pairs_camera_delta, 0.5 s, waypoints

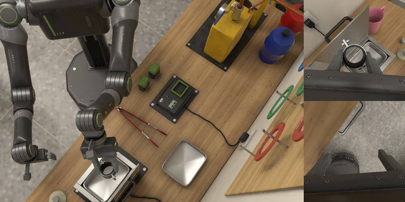R -491 260 1398, 0 31 95, -99 13 -4, 110. L -150 232 1074, 20 83 53, -98 12 18, 49. Camera 1418, 0 -31 -95

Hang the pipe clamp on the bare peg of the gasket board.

R: position x=+0 y=+0 z=+0 rotation rx=+0.0 ry=-0.1 rz=+0.0 | L: position x=+97 y=-85 z=-121 rotation rx=-27.2 ry=+4.3 rz=-17.6 grip=-5
